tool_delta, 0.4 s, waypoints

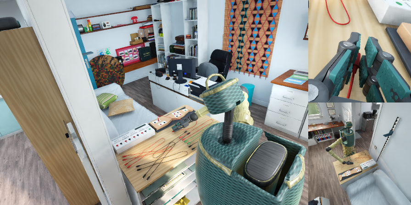R 59 1085 1386, -90 36 -25, -27 -1 96, 11. Base. Camera 1954, -6 48 88, 99 13 0

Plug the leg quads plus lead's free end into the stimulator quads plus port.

R574467536462471521489 B500500500
